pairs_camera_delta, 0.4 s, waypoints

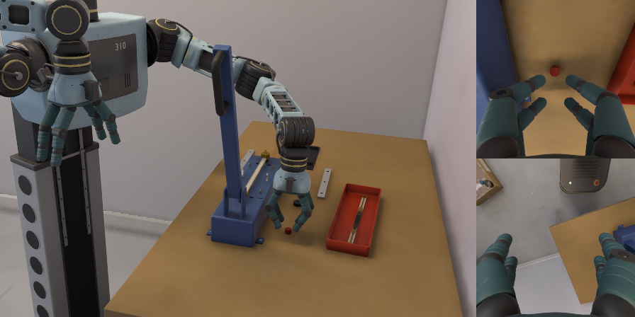R -280 -24 914, -3 92 38, 57 -30 77, 112, tips 19 -66 131, 19 66 131, -19 66 131, -19 -66 131. L 119 148 1215, -5 95 32, 97 13 -22, 26, tips 19 21 131, 19 -21 131, -19 -21 131, -19 21 131. Base. Camera 640, 3 -92 -38

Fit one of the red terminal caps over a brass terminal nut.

L: position x=-2 y=+24 z=+11 rotation rx=-0.1 ry=+0.2 rz=-0.1 grip=+1 thumb thumb_x=+0 thumb_y=+0 thumb_z=+0 index index_x=+0 index_y=-1 index_z=+0 middle middle_x=+0 middle_y=+0 middle_z=+0 ring ring_x=+0 ring_y=+1 ring_z=-1
